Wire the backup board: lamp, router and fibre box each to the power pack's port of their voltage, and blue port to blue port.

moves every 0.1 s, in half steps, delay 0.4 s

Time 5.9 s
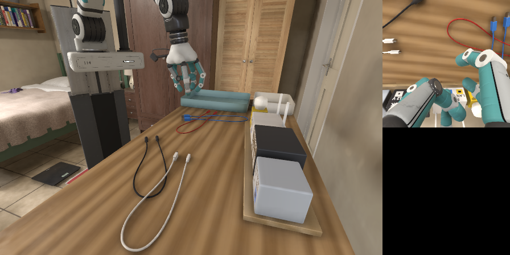C523 R499534415517598506591482537052t500528600i535489646m521530646r478530646l465489646e424411462

R518490500503508492500
hold
hold
hold
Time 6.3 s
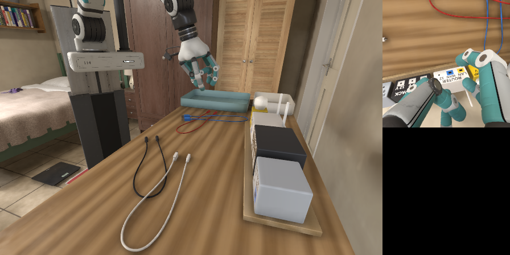C523 R511530415531595506593468519052t500528600i535489646m521530646r478530646l465489646e425412462

Rr505493501
hold
Rr511485492
Rr511485492
Rr511485491
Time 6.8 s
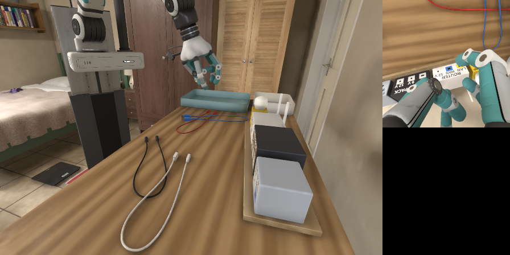C523 R513529415534594506592466517052t500528600i535489646m521530646r478530646l465489646e425412462

Rr510487489
Rr509487488
Rr509488487
Rr508489486
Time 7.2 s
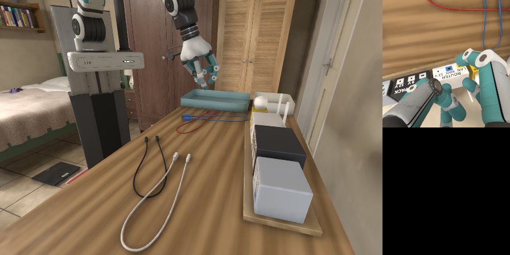C523 R513529415534594506592466517040t500528600i535489646m521530646r488516642l465489646e425412462

Rr507490486
Rr506491485
Rr506492485
Rr505493484 B500501500
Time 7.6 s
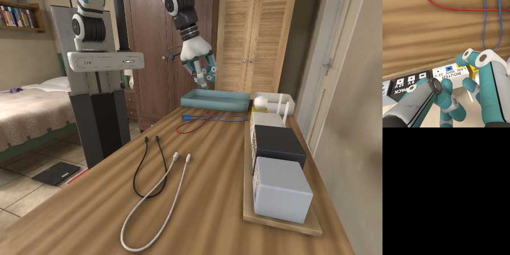C523 R513529415534594506592466517029t500528600i535489646m521530646r501498627l465489646e425412462

Rr505493484 B504509500
Rr505493484 B511523500
B517535500
R508502503 B518540500
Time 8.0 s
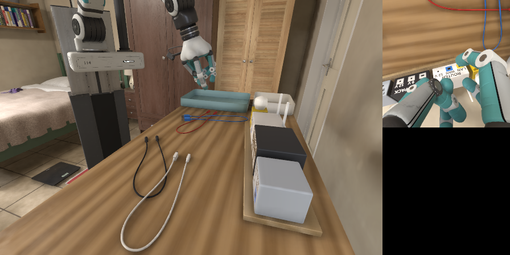C523 R513529415534594506592466517035t500529599i535489646m521530646r506491615l465489646e425412462

B516535500
B510521500
hold
Rr505493484
